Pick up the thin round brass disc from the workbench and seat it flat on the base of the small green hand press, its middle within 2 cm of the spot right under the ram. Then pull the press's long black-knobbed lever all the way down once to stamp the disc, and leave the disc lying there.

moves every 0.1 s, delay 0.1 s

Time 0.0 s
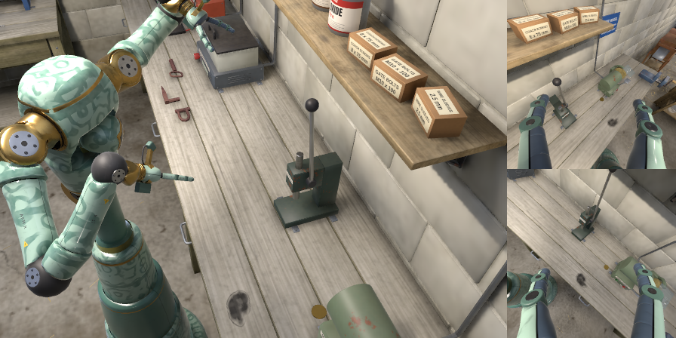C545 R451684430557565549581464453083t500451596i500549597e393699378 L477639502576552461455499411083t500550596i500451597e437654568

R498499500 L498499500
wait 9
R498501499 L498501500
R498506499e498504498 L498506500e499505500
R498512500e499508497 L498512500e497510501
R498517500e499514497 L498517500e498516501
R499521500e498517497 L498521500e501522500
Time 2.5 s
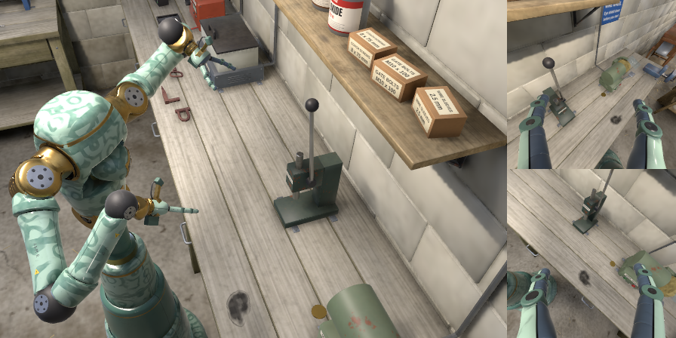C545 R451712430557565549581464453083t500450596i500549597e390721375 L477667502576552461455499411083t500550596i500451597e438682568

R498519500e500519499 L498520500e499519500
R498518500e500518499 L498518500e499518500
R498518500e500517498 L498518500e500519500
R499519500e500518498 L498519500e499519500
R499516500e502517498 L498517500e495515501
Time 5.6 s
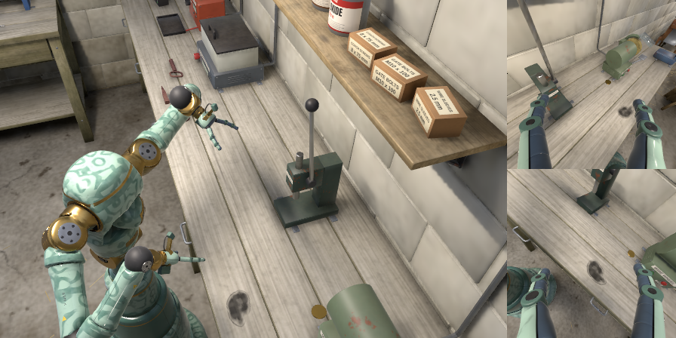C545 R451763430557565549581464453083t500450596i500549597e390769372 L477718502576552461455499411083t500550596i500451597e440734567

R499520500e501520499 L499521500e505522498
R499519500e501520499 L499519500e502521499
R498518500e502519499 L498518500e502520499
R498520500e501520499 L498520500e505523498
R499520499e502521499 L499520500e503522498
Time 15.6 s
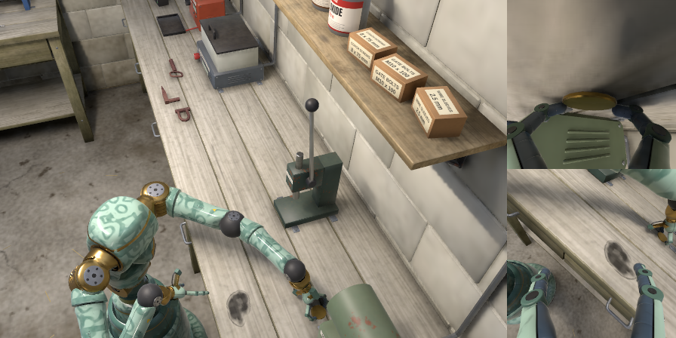C545 R451805430557565550581464453083t500450596i500549597e395813369 L548829423550576459564500577041t500525585i500472585e478793482

Lt500490497i500518494
L498502503i500517495
L498498503
L498494503
L497489503
L495485503
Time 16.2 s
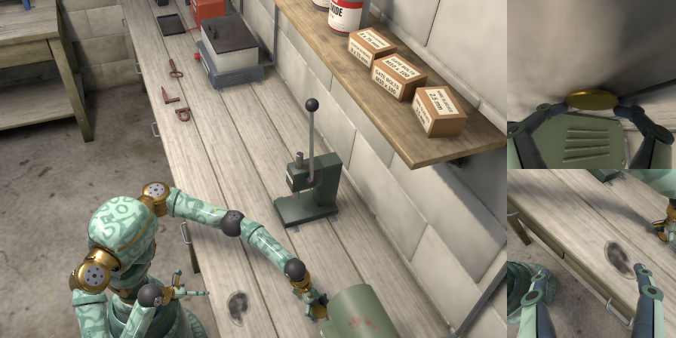C545 R451805430557565550581464453083t500450596i500549597e395813369 L548828423549577459564500577040t500526585i500474585e479793483

L493481505
L491478506
L490476506e503486513
L491477506
L494486504
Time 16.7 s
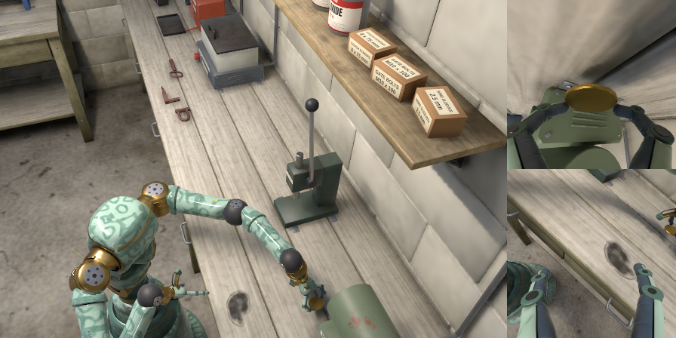C545 R451805430557565550581464453083t500450596i500549597e394813369 L544817425550576459564500577040t500526585i500474585e481787490

hold
hold
L498499501
R499497501 L498496501
R499493501e499493500 L499492501e498499495
R499489501e497488500 L499489501e497497494
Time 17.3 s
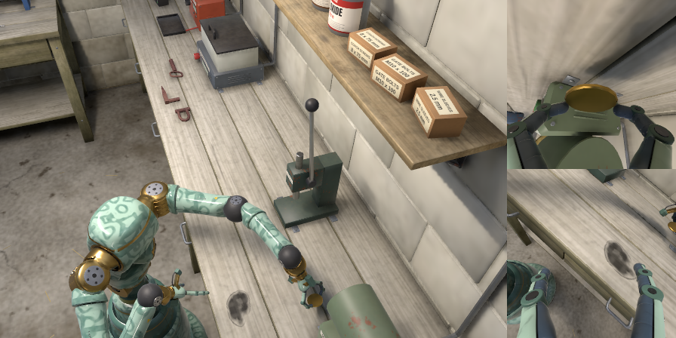C545 R451804430557565550581464453083t500450596i500549597e395813369 L543815425550577459564500577040t500526585i500474585e481785492

R499486501e496485501 L498485501e497492494
R499483501e497483501 L498482502e496488494
R499479501e498479501 L498478501e496485493
R499475501e500477501 L498475501e495483492
R499472500e501476501 L498472501e495480492
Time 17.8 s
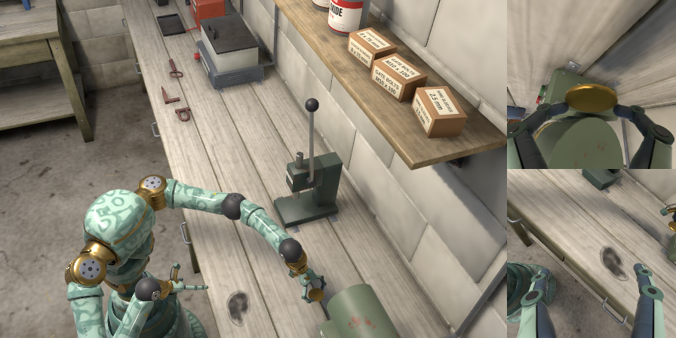C545 R451796430557565550581464453083t500450596i500549597e393803369 L544806425550576459564500577040t500526585i500474585e480779490

R499475501e500478501 L498476501e495480493
R499479501e498480501 L498479501e495482493
R499481501e497481502 L499480502e495482493
R499480501e497480502 L498479502e495480493
R499477501e499478501 L498477501e495478493
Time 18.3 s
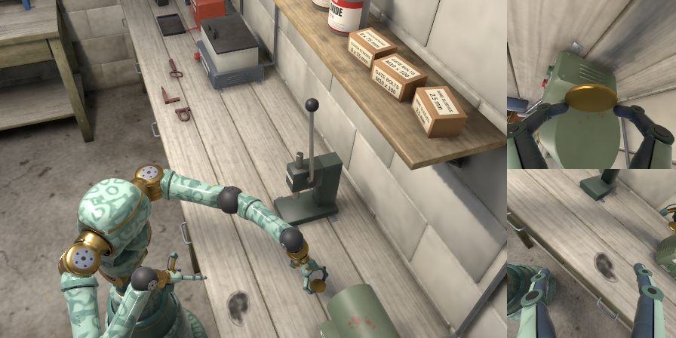C545 R451783430557565550581464453083t500450596i500549597e393791370 L544793425550576459564500577040t500526585i500474585e477769488

R499480501e499480501 L498480501e495481493
R499480501e499481501 L498480502e496482493
R499480501e499481502 L498479502e496481493
R499480501e498481502 L498480501e495480493
R499479501e499480501 L498479501e495479492
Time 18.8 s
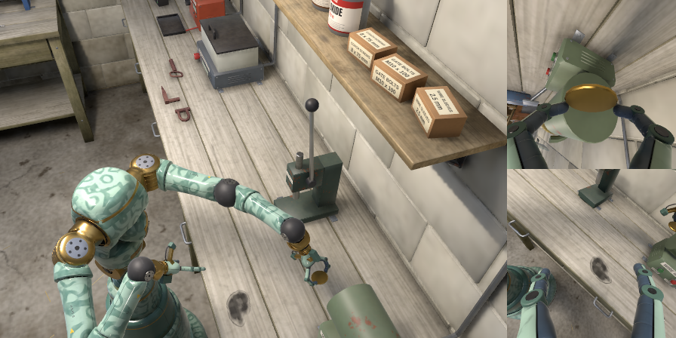C545 R451772430557565550581464453083t500450596i500549597e392779370 L544782425550577459564500577040t500526585i500474585e475758486

R499481501e499481501 L498481502e496480493
R500482501e499483501 L497481502e496481494
R500481501e499482502 L497480502e496480493
R499479501e499480501 L498479502e495478492
R499479501e499480501 L498480502e495478492
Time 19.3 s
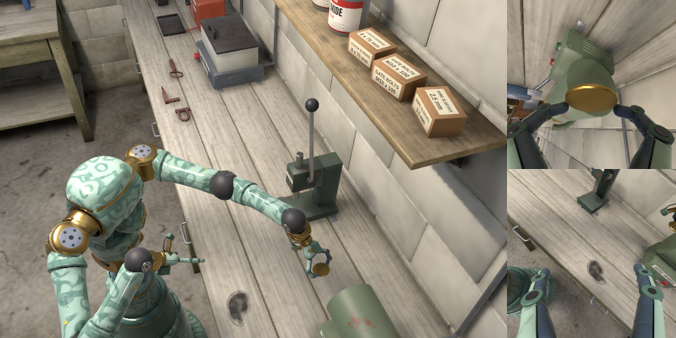C545 R451761430557565550581464453083t500450596i500549597e391768371 L544771425550577459564500577040t500526585i500474585e474747483

R499479501e499480501 L497479501e495478493
R499478501e500480501 L497478502e495477493
R499478501e500480501 L497478503e495477493
R499479501e499479501 L497479502e495477492
R499480501e499480501 L497480502e495476492
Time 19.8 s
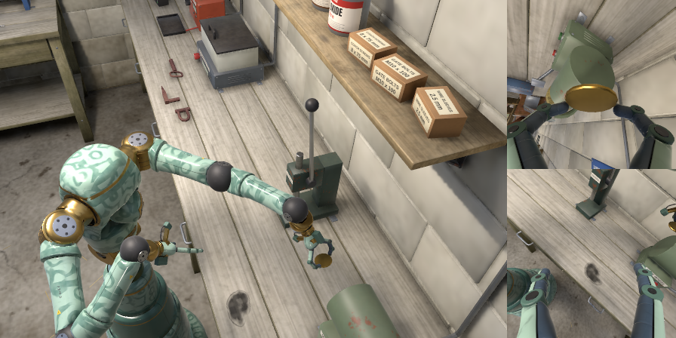C545 R451750430557565550581464453083t500450596i500549597e390757371 L544760425550577459564500577040t500526585i500474585e472735481

R499479501e500480501 L497479502e495476493
R499478502e501480501 L497478502e495476492
R499479502e500480501 L497479503e495476492
R499479501e500480501 L497478503e494474492
R499480501e500481501 L496480503e494474491
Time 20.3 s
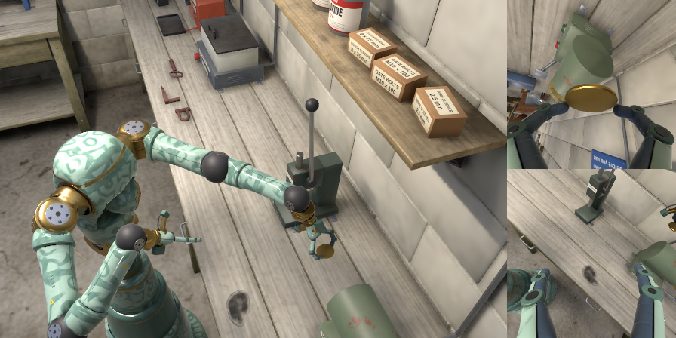C545 R451738430557565550581464453083t500450596i500549597e390745371 L544749425550577459564500577040t500526585i500474585e469722478

R499481501e500481501 L495481502e495477494
R499482501e499482501 L495482502e498482498
R499485502e498484501 L496485504e500487501
R500490502e498488501 L497489505e499487499
R500494501e499494501 L496493504e497489496
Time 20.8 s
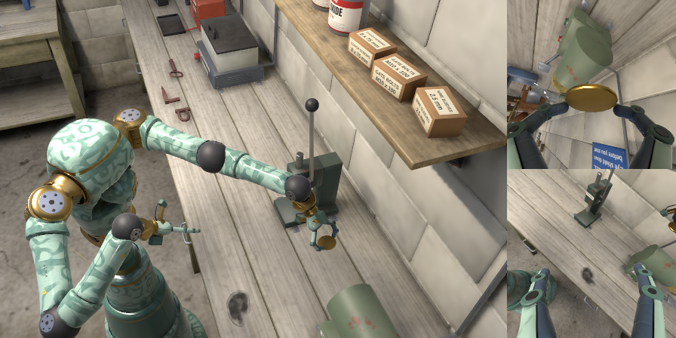C545 R451729430557565550581464453083t500450596i500549597e389735371 L544739425550577459564500577040t500526585i500474585e468710476

R499497501 Le498496496
hold
L496499503
hold
hold
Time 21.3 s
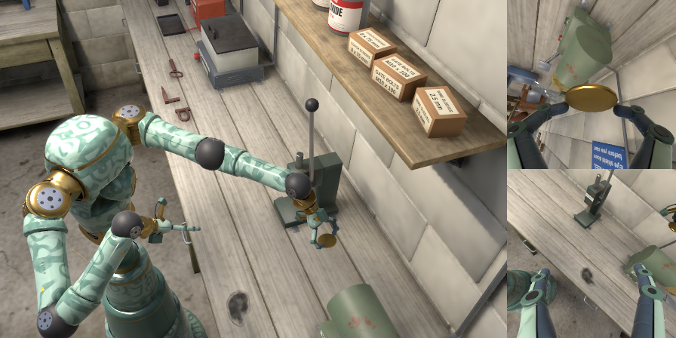C545 R451727430557565550581464453083t500450596i500549597e389733372 L544738425549577459564500577040t500526585i500474585e467708475

L492500503
L484504503
L480508506
L476515514
L472525524500500500500
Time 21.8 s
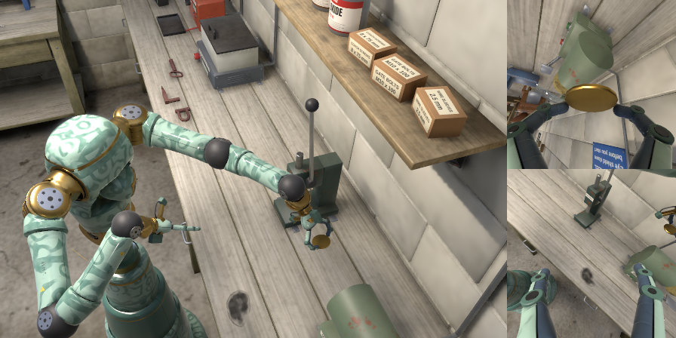C545 R451727430557565550581464453083t500450596i500549597e389733372 L539740426550577459564500577040t500526585i500474585e472718486

L474530532500497500500
L479530536500493500500
L483530538500490500500
L487530538499488500500
L489530539500487500500
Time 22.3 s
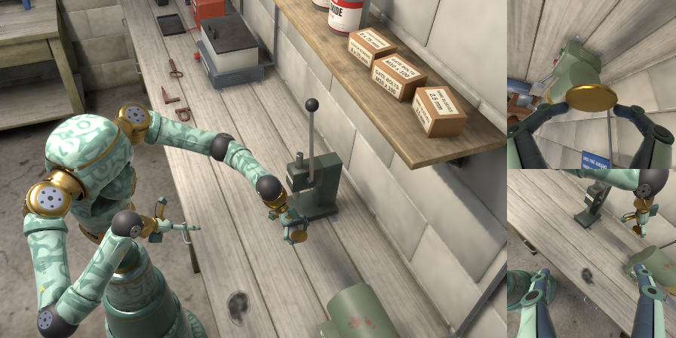C545 R451727430557565550581464453083t500450596i500549597e389733372 L528757443553577465555500583040t500526585i500474585e471735511

L491530540500487500500
L492530541500487500500
L493530541500487501500e488507527
L494530541500488501500
L495530541500488500500
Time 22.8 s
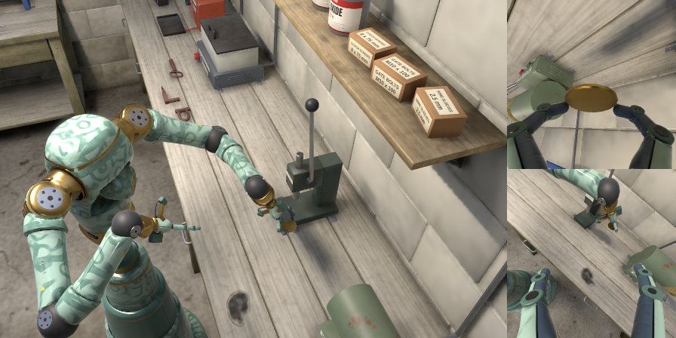C545 R451727430557565550581464453083t500450596i500549597e389733372 L524774465560577479533500594040t500526585i500474585e464742529

L496530541500487500500
L497530541500487500500
L498530542500487500500
L498529542500487500500
L499529541500487500500
